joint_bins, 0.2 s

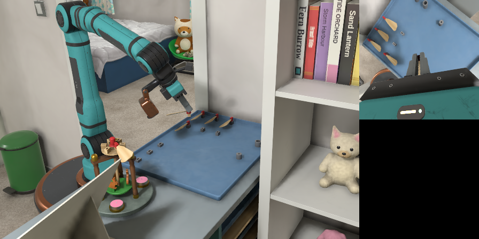R joints 18 -9 112 30 67 104, 608 -74 959, 32 37 -87, 75 -66 -1, 7. Camera 1266 -1148 1494, -49 76 -42, 85 52 -6

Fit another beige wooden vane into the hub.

145 125 122 120 127 156 0
